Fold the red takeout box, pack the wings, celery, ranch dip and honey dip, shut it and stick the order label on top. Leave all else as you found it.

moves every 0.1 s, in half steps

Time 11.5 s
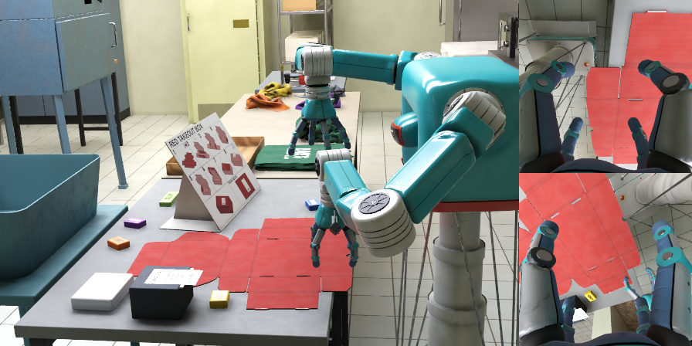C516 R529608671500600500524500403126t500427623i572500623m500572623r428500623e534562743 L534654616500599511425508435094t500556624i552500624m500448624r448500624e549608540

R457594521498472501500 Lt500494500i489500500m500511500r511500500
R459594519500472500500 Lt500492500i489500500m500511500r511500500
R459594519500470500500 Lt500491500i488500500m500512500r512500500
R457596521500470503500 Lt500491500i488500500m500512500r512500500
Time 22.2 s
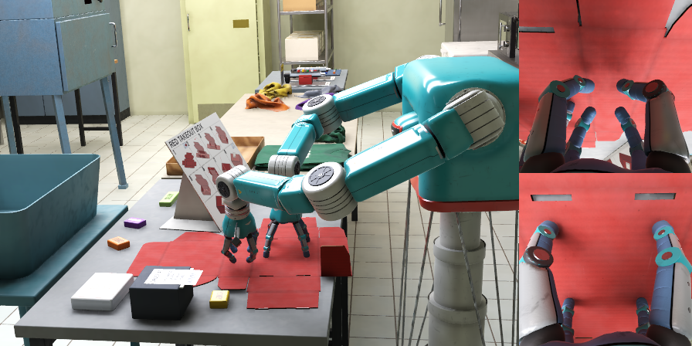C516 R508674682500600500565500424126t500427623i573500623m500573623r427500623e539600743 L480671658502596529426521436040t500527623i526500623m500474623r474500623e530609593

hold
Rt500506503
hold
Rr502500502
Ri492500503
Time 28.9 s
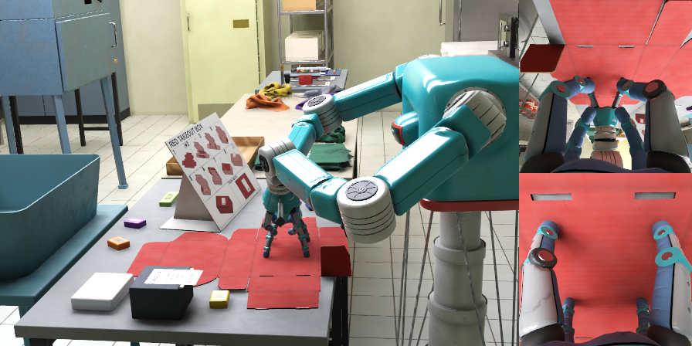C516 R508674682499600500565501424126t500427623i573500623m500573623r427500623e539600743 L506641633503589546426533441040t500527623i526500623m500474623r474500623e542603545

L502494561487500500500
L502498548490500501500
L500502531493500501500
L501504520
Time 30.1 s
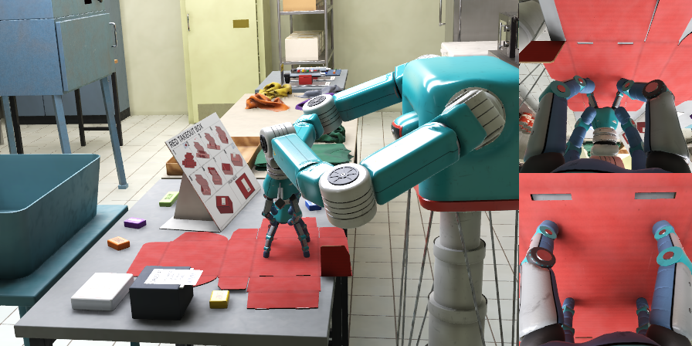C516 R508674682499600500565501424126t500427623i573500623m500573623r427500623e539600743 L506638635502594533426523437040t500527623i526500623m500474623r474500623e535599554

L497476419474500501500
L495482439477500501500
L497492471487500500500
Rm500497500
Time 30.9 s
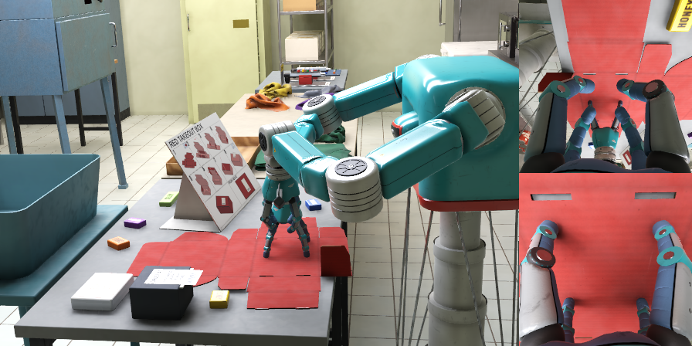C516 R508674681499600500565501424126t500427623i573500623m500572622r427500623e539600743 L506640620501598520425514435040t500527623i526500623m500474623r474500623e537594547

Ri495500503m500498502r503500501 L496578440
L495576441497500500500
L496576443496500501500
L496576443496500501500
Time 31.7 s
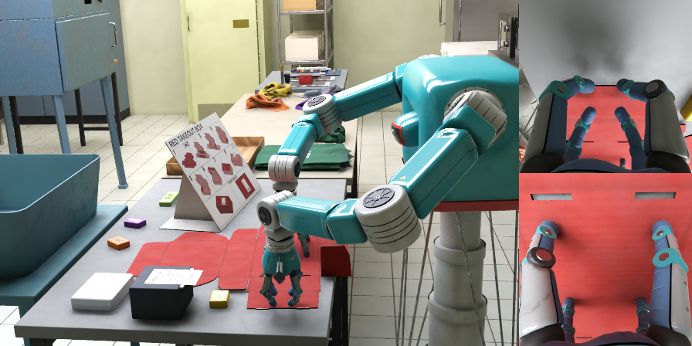C516 R508674681499600500565500424126t500427623i573500624m500573623r427500623e539600743 L504672598501599516425511434040t500527623i526500623m500474623r474500623e550605537

L500528506
Rr503500501 L500514513
L500506518
L503506521
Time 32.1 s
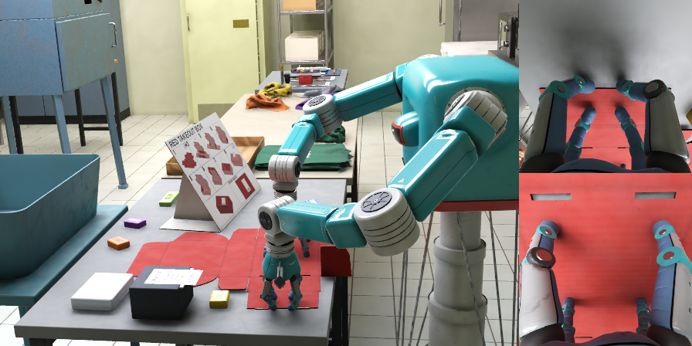C516 R508674681499600500565500424126t500427623i573500623m500573623r427500623e539600743 L504675600501599515425511434039t500526623i526500623m500474623r474500623e549607539

hold
L503506510i501500501
L505506509502500499500i500500501
Lt500502501
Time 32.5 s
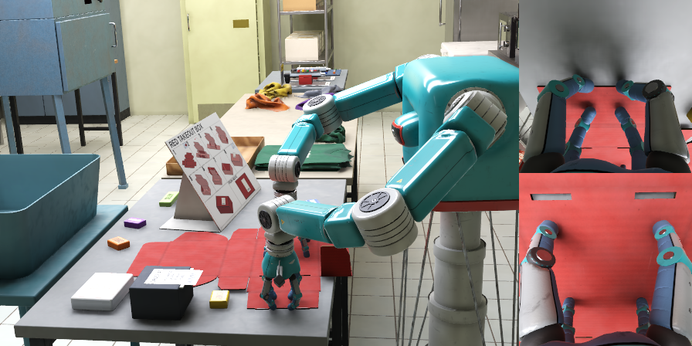C516 R508674681499600500565500424126t500427623i573500623m500573623r427500623e539600743 L504675601500599514425510434039t500526623i527500623m500474623r474500623e549607540

L505504509
L505502509
L505500509
L505496509506500498500t500502500i499500501
Rr503500500 L506492508512500498500t500502500
L504490505517498499500t500501500
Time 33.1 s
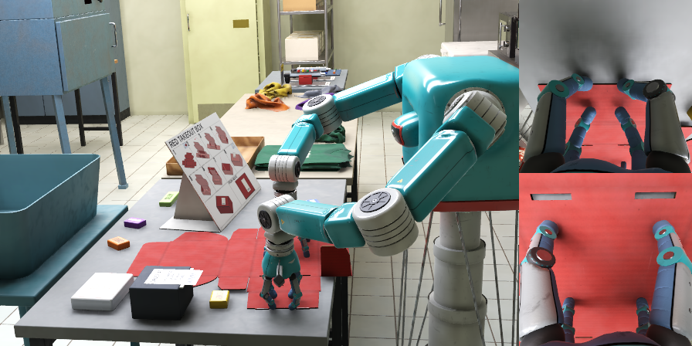C516 R508674681499600500565500424126t500427623i573500623m500573623r427500623e539600744 L504674602501599516425511435041t500528623i529500624m500474623r474500623e549607539

L503486503523498499500t500499500i496500500
Rm500498500r502500501 L501484502529500497500i494500499
Ri494500502 L501486502533500496500
Ri494500503 L500486500534500497500i492500498
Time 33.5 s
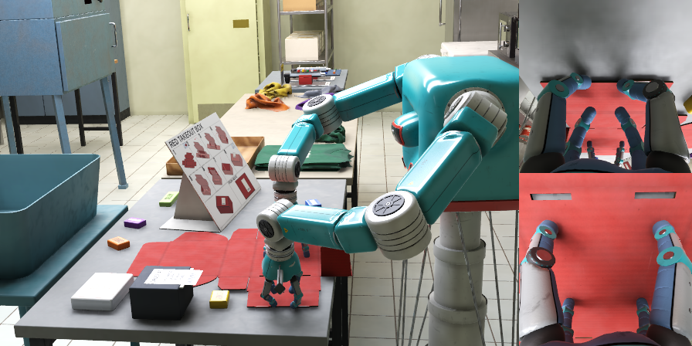C516 R508674681499600500565501424126t500427623i573500623m500573623r427500623e539600743 L505672601503593536425526439040t500527623i532500625m500474623r474500623e555607534

R506518500 L501486502536500499500i490500497
Rr503500502 L500486503536498499500
Rm500498502 L500486503533498498500i489500496
L500486506526498499500i488500496
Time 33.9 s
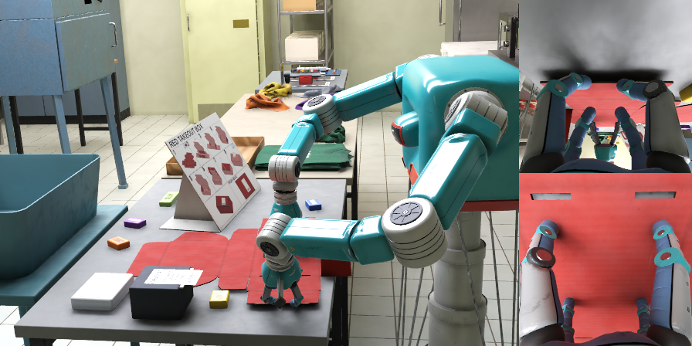C516 R508674681499600500565501424126t500427623i573500623m500573623r427500623e539600743 L505669600504584555426539445040t500527623i532500625m500474623r474500623e561610531

L499484508518498500500i487500496
Rt500504501i494500502 L500472518513500500500i487500496
L499460527i486500496
L500454531i486500496
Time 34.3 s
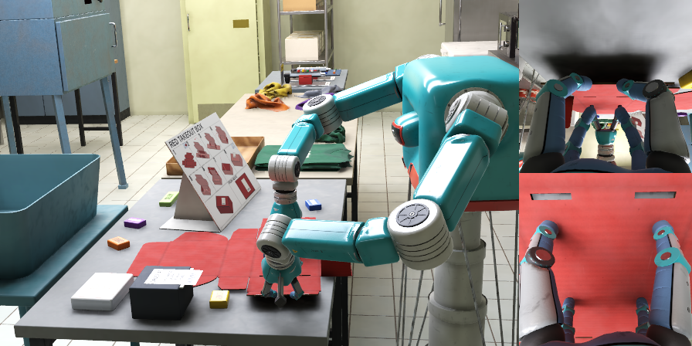C516 R508674681499600500565500424126t500427623i573500623m500573624r427500623e539600743 L505664601504578563426545450040t500527623i530500623m500474623r474500623e562609529

Rt500504502 L500456534i486500496e486482499
Rm500498500 L499460527497498500500i501500501
Rt500505502 L501460526493500501500i507500503
Rt500505502 L502458533490500501500i508500503
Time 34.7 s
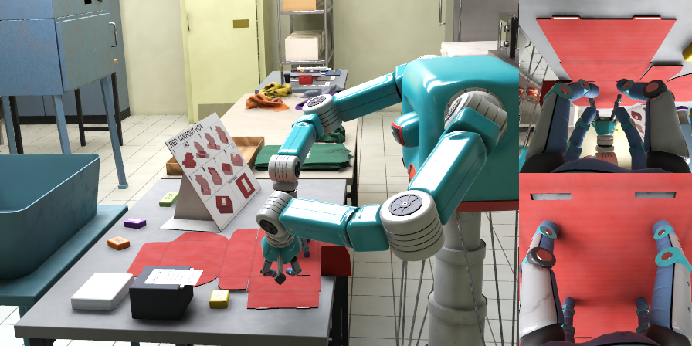C516 R508674681499600500565500424126t500427623i573500623m500573623r427500623e539600743 L505656607504578562426544449040t500527623i519500621m500474623r474500623e558605530

Rr503500501 L501456541487500500500
L502456551484500500500i503500501
L504458557484500500500
Rr503500501 L504462563489500499500i501500500
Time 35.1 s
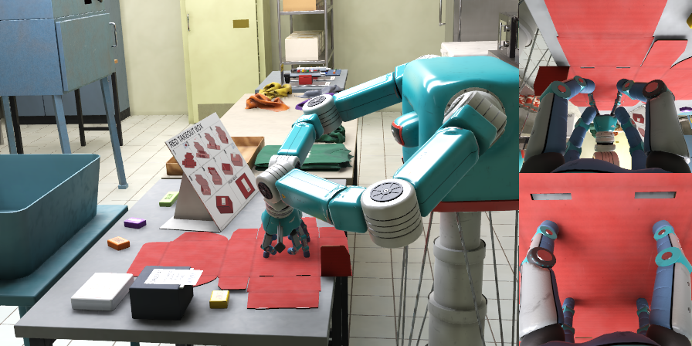C516 R508674681499600500565501424126t500427623i573500623m500573623r427500623e539600743 L506646619503585553426537444040t500527623i526500623m500474623r474500623e550601535

L503470566494500500500
Rm500497501 L504478570492500499500
L504486570487500500500
Ri493500502 L502492564486500502500
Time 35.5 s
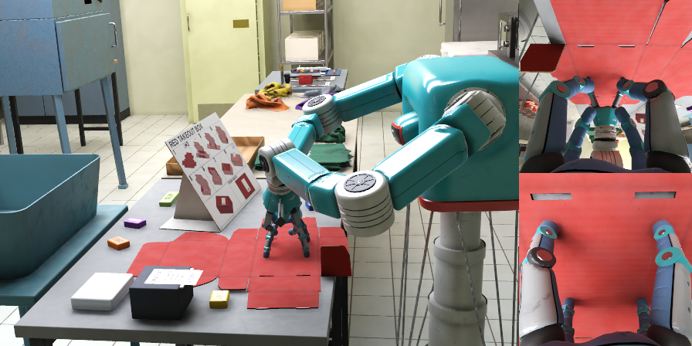C516 R508674681499600500565501424126t500427623i573500623m500573623r427500623e539600743 L506642632503588547426534442040t500527623i526500623m500474623r474500623e540600546

Rm500497502 L503496556487500500500
L503500540492500499500
L500502524496500501500
L500502518498500501500
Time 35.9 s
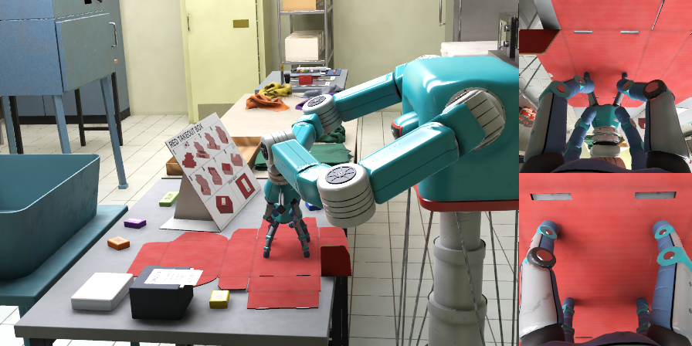C516 R508674681499600500565501424126t500427623i573500623m500573623r427500623e539600743 L507641643502592540426528439040t500527623i526500623m500474623r474500623e534599555

L501502517497500500500
L500502518
L498500513497500500500
Rt500504502 L499492493497500500500
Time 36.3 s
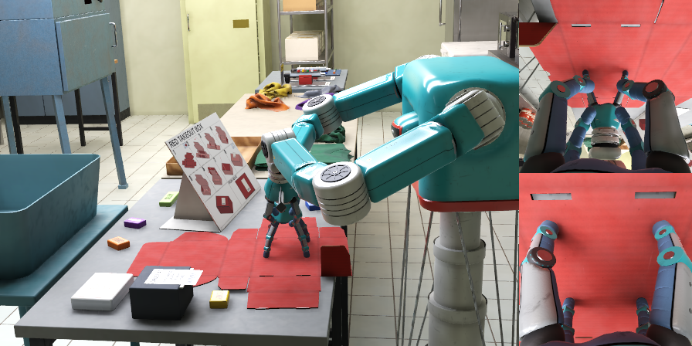C516 R508674681499600500565501424126t500427623i573500623m500573623r427500623e539600743 L507642646502593538426527439040t500527623i526500623m500474623r474500623e532599559

L498484470496500501500
L496476443493500501500
Rt500504501 L495470426490500501500
Ri494500503m500497501 L497472419482500500500
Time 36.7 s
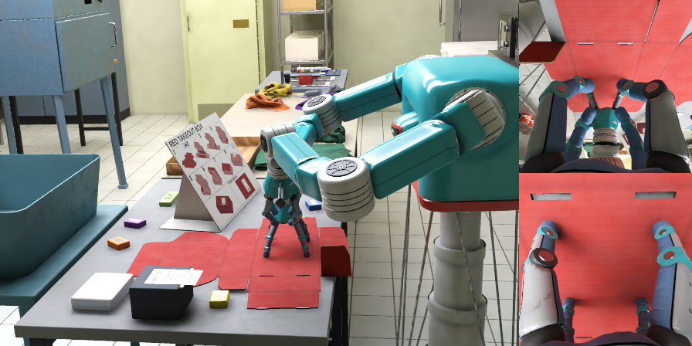C516 R508674681499600500565501424126t500427623i573500623m500573623r427500623e539600743 L506638635502594533426523437040t500527623i526500623m500474623r474500623e534595552

L496480424474500501500
L495490454482500500500
L497496484
L499498498497500500500
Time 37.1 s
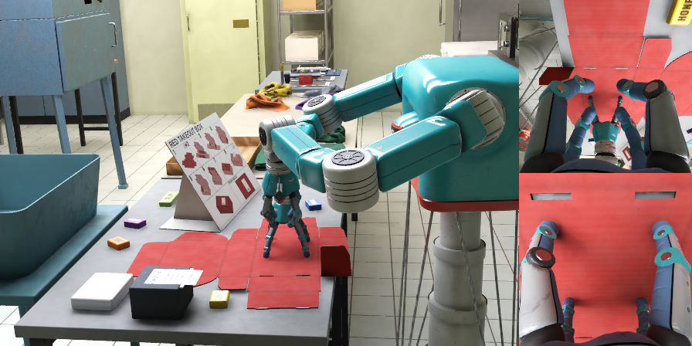C516 R508674681499600500565500424126t500427623i573500623m500573623r427500623e539600743 L506635624501598521426515435040t500527623i527500623m500474623r474500623e535590548

hold
hold
L498532476
L495566451497500500500
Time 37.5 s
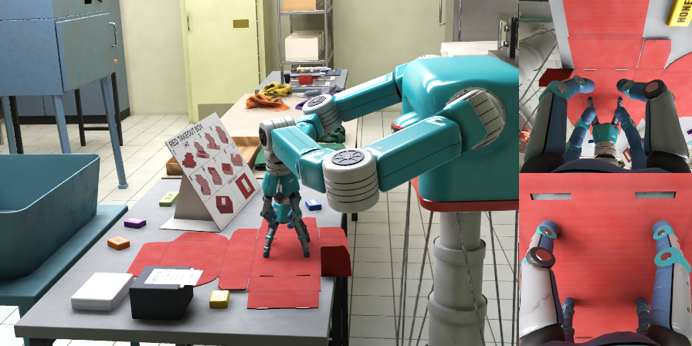C516 R508674681499600500565500424126t500427623i573500623m500573623r427500623e539600743 L506638622501598520425514435040t500527623i527500623m500474623r474500623e536591547

L496578440
L496576443496500501500
L496576443
L496576443497500500500
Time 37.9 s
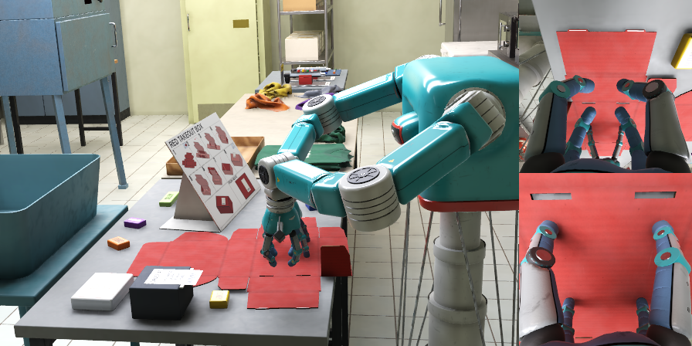C516 R508674681499600500565500424126t500427623i573500623m500573623r427500623e539600743 L505655609501598517425513435040t500527623i527500623m500474623r474500623e543597540

Ri494500502 L496574443497500500500
L496572449496500501500
L497562469
L499546490
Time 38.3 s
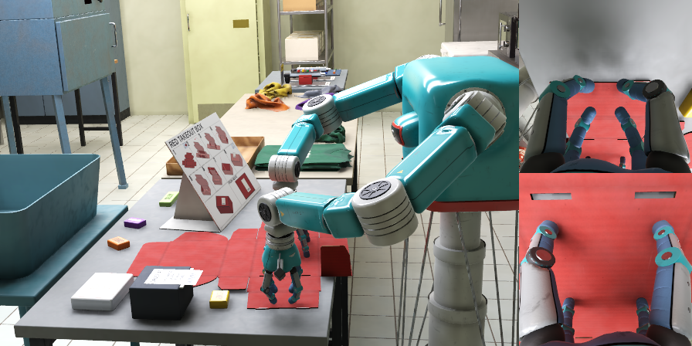C516 R508674681499600500565500424126t500427623i573500623m500573623r427500623e539600743 L504671599501599515425511434040t500527623i527500623m500474623r474500623e548602537

Rt500505502 L501528504
Ri493500502 L500516513
L501506517
L503506519
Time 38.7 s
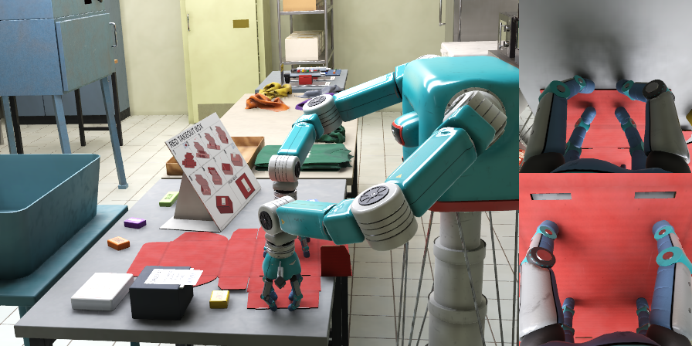C516 R508674681499600500565501424126t500427623i573500623m500573623r427500623e539600743 L504675601501599515425510434039t500526623i526500623m500474623r474500623e548604538

L502506514
hold
hold
Rr503500502 L503502510i499500501
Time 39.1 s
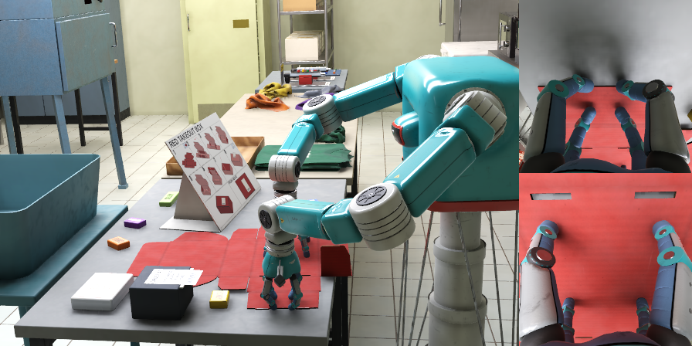C516 R508674681499600500565501424126t500427623i573500623m500573623r427500623e539600743 L504675601501599514425510434039t500526623i528500623m500474623r474500623e547605539

L505500512t500502501
L505496512507500499500
L506492510512500498500
Rr503500501 L504490507519498497500i497500500
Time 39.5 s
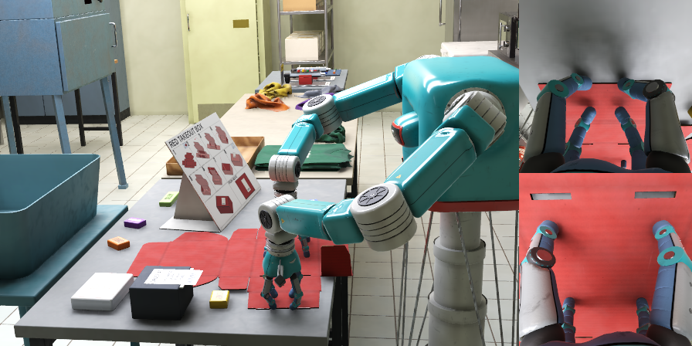C516 R508674681499600500566501424126t500427623i573500623m500573623r427500624e539600744 L505674602501598518425513435042t500529624i531500624m500474623r474500623e548604538

L502488506524498498500i495500499
Ri493500503 L503484503530500498500t500498499i493500499
L503484503533500498500i492500498
L501486504534500497500t500497499i491500498e524502479
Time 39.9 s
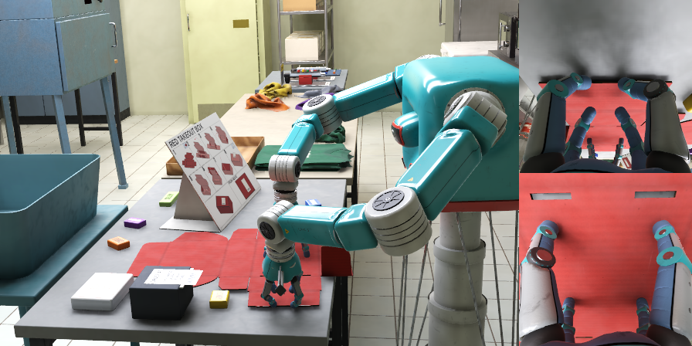C516 R508674681499600500566501425126t500427623i573500623m500573623r427500623e539600744 L505671601502592538425527439042t500529624i531500625m500474623r474500623e554605533

Rr503500501 L501486504534500497500t500497499
L501486504534500497500i490500497
L500486506534498497500t500497499i489500497
L501486507528498499500t500499500i488500496
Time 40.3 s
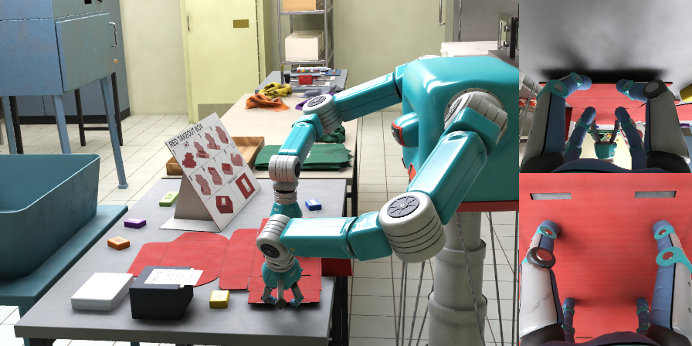C516 R508674681499600500566501425126t500427623i573500623m500573623r427500623e539600744 L505669600504581558426542447039t500526623i531500624m500474623r474500623e559606530

Rt500506502 L499484511521500500500i487500496
L500472518t500501500i487500496
Rr503500500 L501460526i486500496
L500456531504498499500
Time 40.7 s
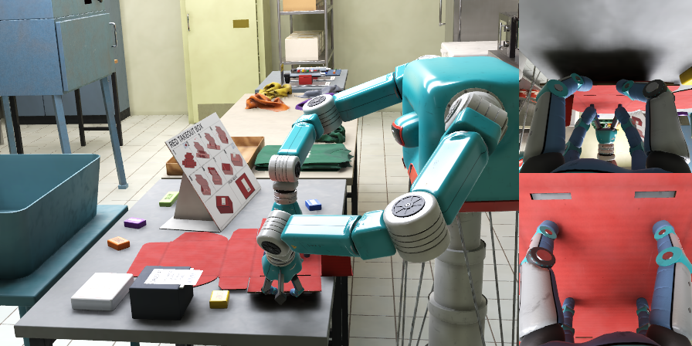C516 R508674682499600500566501425126t500427623i573500623m500573623r428500623e539600744 L505663602504578563426545450039t500526623i529500623m500474623r474500623e560606528

L499456533t500501501i486500497
Rr502500501 L499458535500498500500i489500498
L500460531493500501500i503500501
L502458533490500501500i508500502
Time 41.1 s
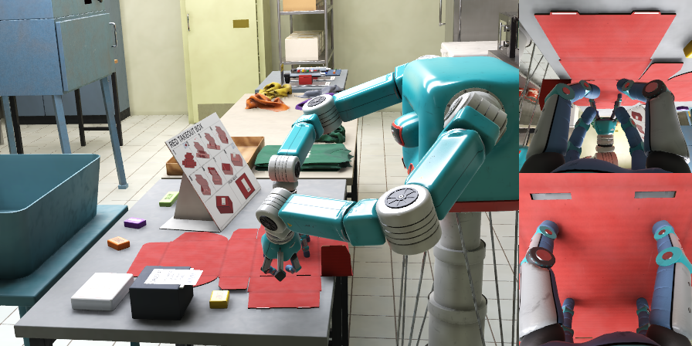C516 R508674682499600500566501425126t500427623i573500623m500573623r427500623e539600743 L505655608504579561426544448040t500527624i518500621m500474623r474500623e557603529

L503456540487500500500i509500502
Rr502500502 L503454550484500500500
Rt500506503 L502458558484500500500i503500501
L502464564490500501500e453482537
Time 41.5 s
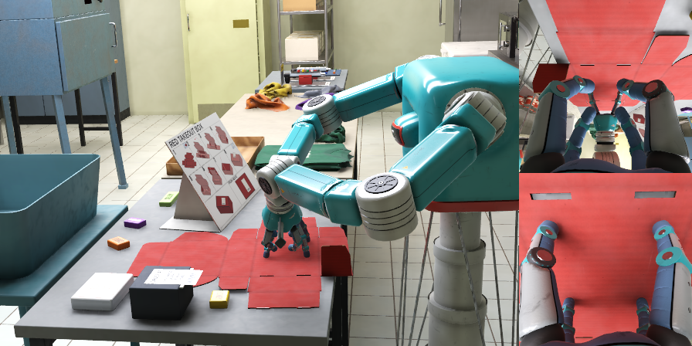C516 R508674682499600500566501425126t500427623i573500623m500573623r427500623e539600743 L506645621503586552426537444040t500527624i526500623m500474623r474500623e549598534

Rr503500501 L503470566494500500500
L503478568492500499500
Rt500506502 L503486568487500500500
L502492564486500502500
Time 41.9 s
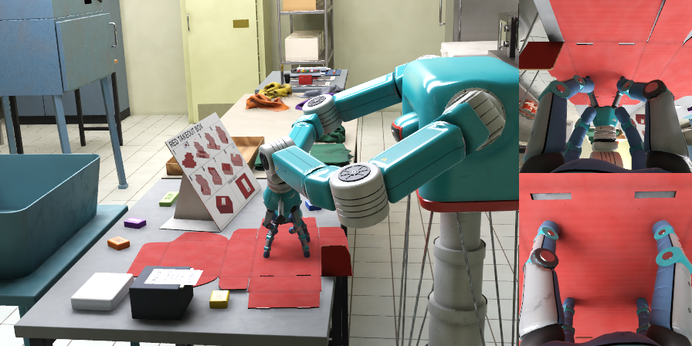C516 R508674682499600500566501425126t500427624i573500623m500573623r427500623e539600743 L507641635503589545426532441040t500527624i527500623m500474623r474500623e539596545

Rt500505501 L503496556487500500500
L503498540492500499500
L500502524496500501500
L500502518
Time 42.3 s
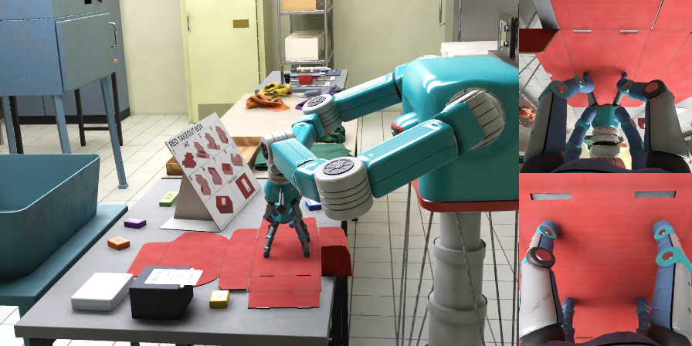C516 R508674682499600500566501425126t500427623i573500623m500573623r427500623e539600743 L507642643502592540426528439040t500527624i527500623m500474623r474500623e533596555

L501502517497500500500
L501502517
L499500511497500500500
Ri492500503 L498492494496500501500
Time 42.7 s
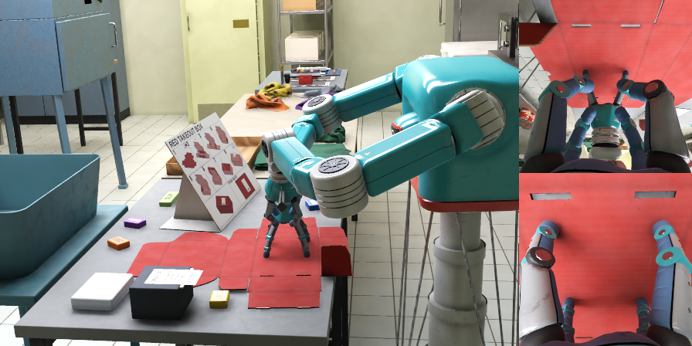C516 R508674682499600500566501425126t500427623i573500623m500573623r427500623e539600743 L507642646502593537426527438040t500527624i527500623m500474623r474500623e531596558

L498484470496500501500
L496474443494500500500
L495470423490500501500
Rm500496502 L494474419480500501500
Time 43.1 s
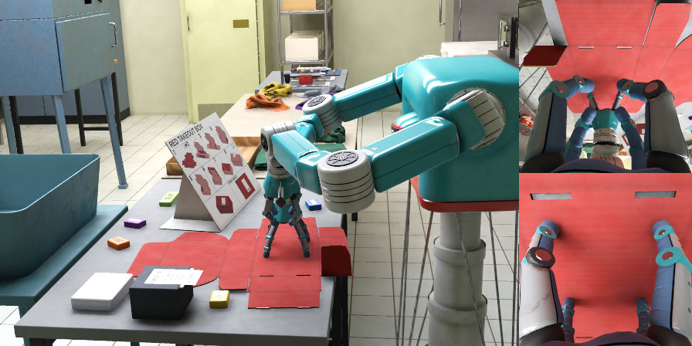C516 R508674682499600500566501425126t500427623i573500623m500573623r427500623e539600743 L506637632501595531426522437040t500527624i527500623m500474623r474500623e533591551

L495480426474500501500
L496488456482500500500
hold
L499500498
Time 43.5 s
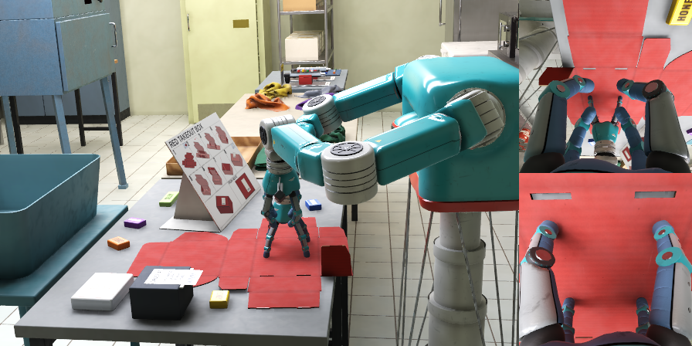C516 R508674682499600500566500425126t500427623i573500623m500573623r427500623e539600743 L506635624501598521426515435040t500527624i527500623m500474623r474500623e534586547

Rt500505502 L500500500
Rm500496501 L499506496
L498532476497500500500
L497562453
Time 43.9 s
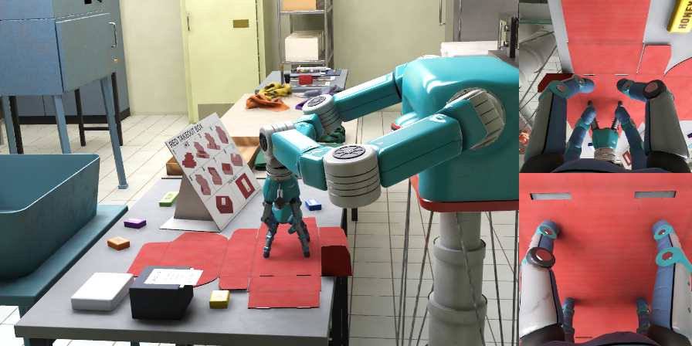C516 R508674682499600500566501425126t500427623i573500623m500573623r427500623e539600743 L506640621501598519426514435040t500527624i527500623m500474623r474500623e536587546

Rt500506502 L496576443497500500500
Rr503500501 L495576441497500500500
L496576443497500500500
L496576443496500501500
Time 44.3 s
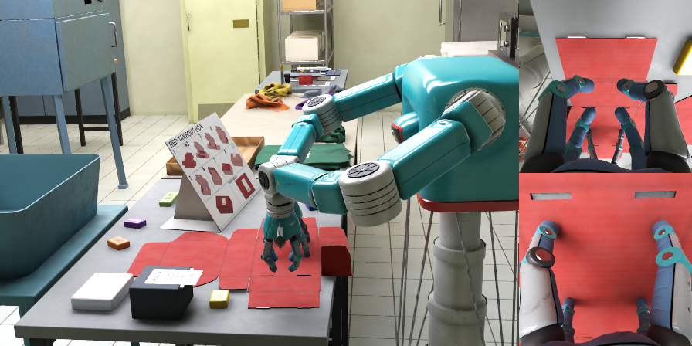C516 R508674682499600500566501425126t500427623i573500623m500573623r427500623e539600743 L505657608502598517426513434040t500527624i527500623m500474623r474500623e542594539

L496574443
L497572447497500500500
Rt500506503 L498562467497500500500
L498546491
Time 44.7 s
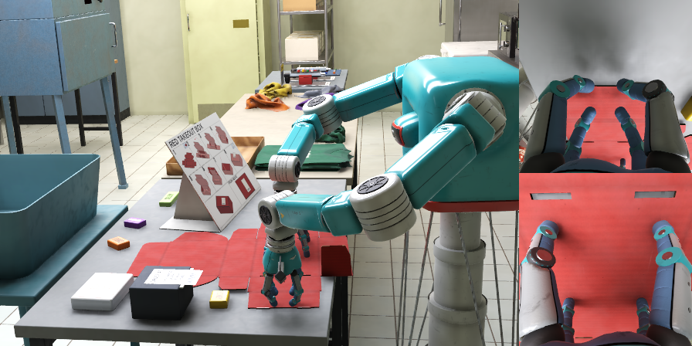C516 R508674682499600500566501425126t500427623i573500623m500573623r427500623e539600743 L505671599501599515426511434040t500527624i527500623m500474623r474500623e547599536

Rt500507503 L500528506
L499516511
Rt500506502 L500508518
L501506520t500501500
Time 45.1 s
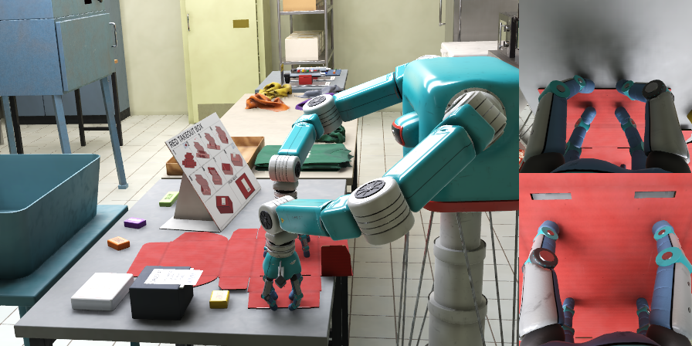C516 R508674682499600500566501425126t500427624i573500623m500573623r427500623e539600743 L504675601501599515426510434039t500526623i526500623m500474623r474500623e547602538

Rm500496502 L502506514
Rt500505501
hold
hold
Rt500505502 L505502512i499500501
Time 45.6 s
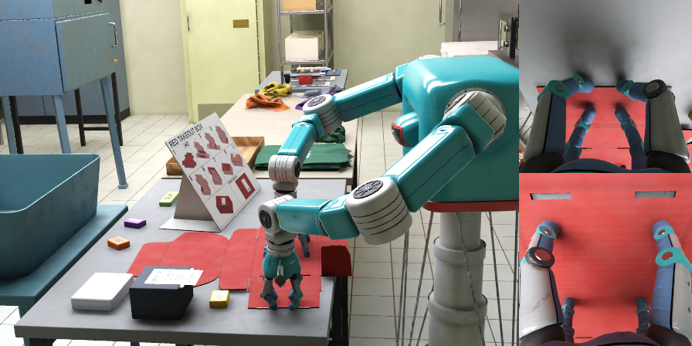C516 R508674682499600500566500425126t500427623i573500623m500573623r427500623e539600743 L504675601501599514426510434039t500526623i527500623m500474623r474500623e546602539

L507500515t500502501
L506496513507500499500i499500501
L508492512512498498500
L505490509519498497500i496500500e513494484
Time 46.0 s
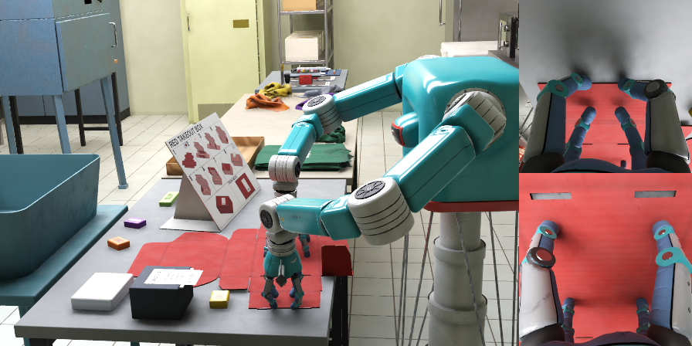C516 R508674682499600500566501425126t500427623i573500623m500573623r427500623e539600743 L505674602501598518426513434042t500529624i532500625m500474623r474500623e547602538

L502486506524500498500t500499500
L501484504530500498500t500497499i492500498
L503486503533500498500i491500498
L501486504536500499500t500496499i490500497
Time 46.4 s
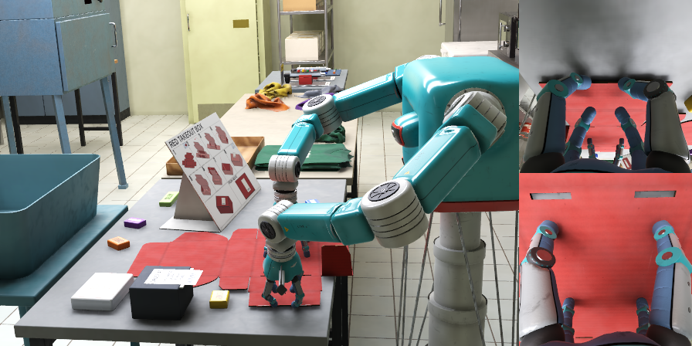C516 R508674682499600500566501425126t500427623i573500623m500573623r427500623e539600744 L505672601502594535426525438042t500529624i532500625m500474623r474500623e552601533

L501486504536500499500i490500497
L500486506536498499500t500496499i489500497
L501486507534498497500t500496499i488500497
Rr503500502 L499486508527500498500t500496499i487500497
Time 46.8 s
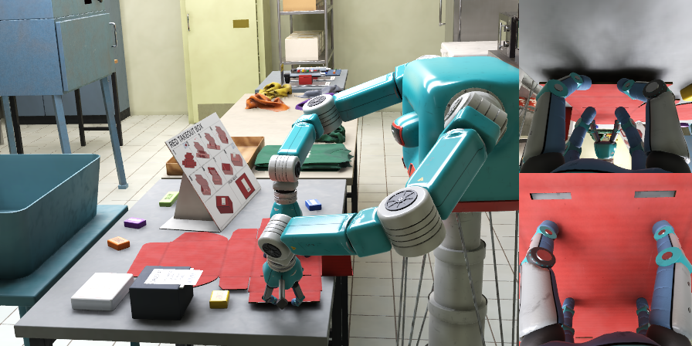C516 R508674682499600500566501425126t500427623i573500623m500573623r427500623e539600744 L505669600503582556427540445041t500528623i531500624m500474623r474500623e558603529

L499484511520500499500t500496499i486500496
L500472518513500500500i486500496
L501460526i485500496
Rr503500501 L500456531i486500496
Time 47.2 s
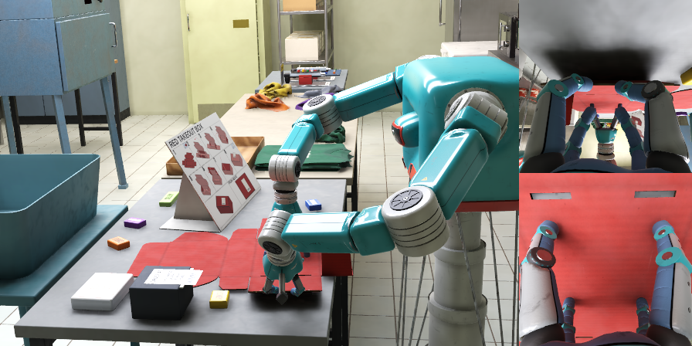C516 R508674682499600500566501425126t500427623i573500623m500573623r427500624e539600744 L506663602504578563427545449037t500524623i528500623m500474623r474500623e560603528

L499456533i486500496
L499460533498498501500t500502500i495500499
L501460528493498501500i506500502
Rr503500501 L502458533490500501500t500503501i509500503e474472509
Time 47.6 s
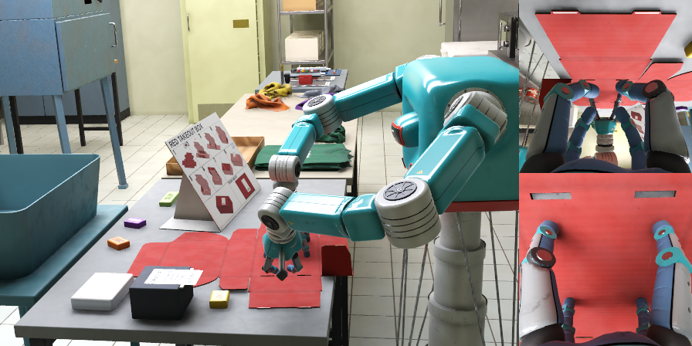C516 R508674682499600500566500425126t500427623i573500623m500573623r427500623e539600744 L506654609503580561427543447039t500526623i521500621m500474623r474500623e557600528

L501456541487500500500
L502456551484500500500
L502458558484500500500
Rr503500501 L502462564490500501500i501500500
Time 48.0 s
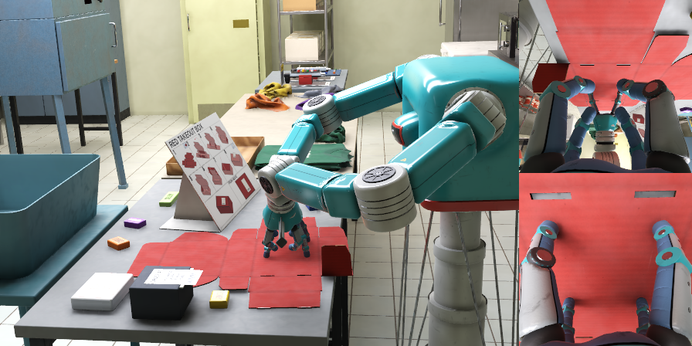C516 R508674682499600500566500425126t500427623i573500623m500573623r427500623e539600743 L506645621502586552426536443040t500527623i526500623m500474623r474500623e548594534

L503470566494500500500
L502480567492500499500
Rm500497501 L502486570487500500500
Rr503500501 L503492566486500502500
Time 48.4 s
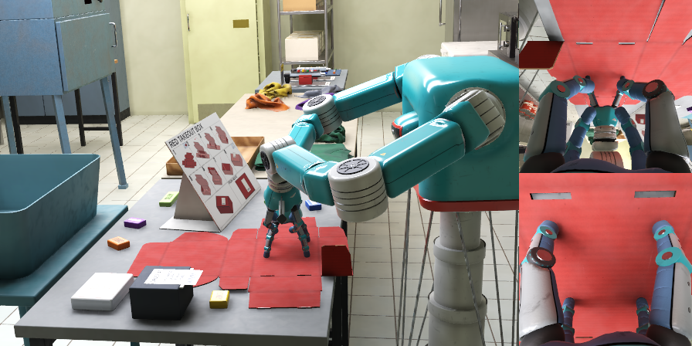C516 R508674682499600500566501425126t500427623i573500623m500573623r427500623e539600743 L507641636502589545426532440040t500527623i526500623m500474623r474500623e538593545

L503496556487500500500
L501500538492500499500
L501502523
L500502516497500500500
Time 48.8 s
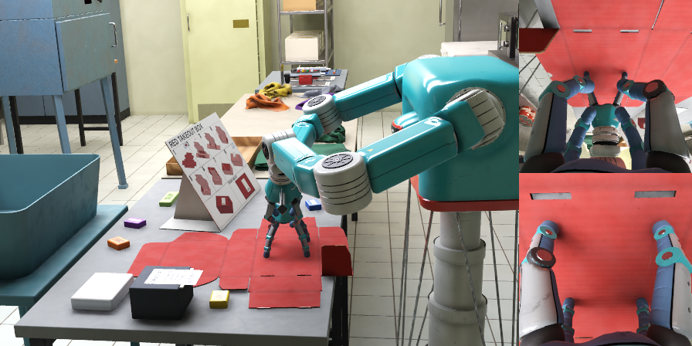C516 R508674682499600500566501425126t500427623i573500623m500573623r427500623e539600743 L508642643502592540426528439040t500527623i526500623m500474623r474500623e532593554

L499500517
L500502518497500500500
L502502514497500500500
L499494493496500501500
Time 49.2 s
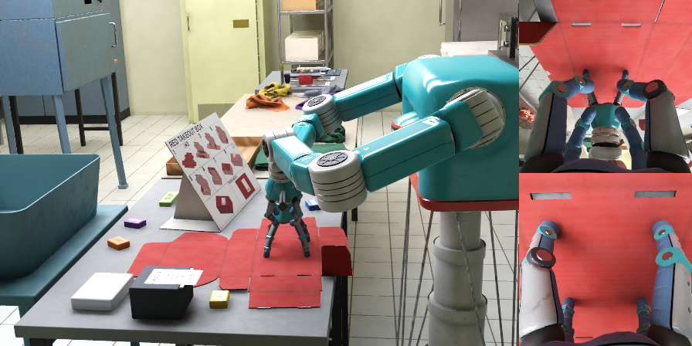C516 R508674682499600500566501425126t500427623i573500623m500573623r427500623e539600743 L508642646502593538426527438040t500527623i526500623m500474623r474500623e530593558

L497484469496500501500
L494474444494500500500
Rm500497502 L495470426492500499500
L495472417480500501500e513456460
